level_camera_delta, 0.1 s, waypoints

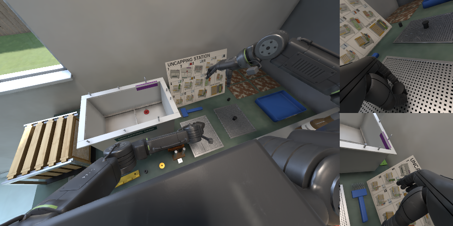R 214 350 396, 0 100 0, -81 0 58, 81, tips 13 -10 103, 18 89 104, 3 90 105, -11 90 102, -24 88 86. L 185 627 263, 25 97 -6, -35 3 -94, 6, tips 13 -24 104, 13 -50 105, 5 -37 58, -8 -34 52, -17 -33 47. Base. Head -19 57. Camera 647, 0 84 54, 100 0 0

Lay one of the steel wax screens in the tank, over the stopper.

R500500499500501500500 L501481500500501500494t502484495i502514495m500500498r500500499l500500498 B499499500 E504500
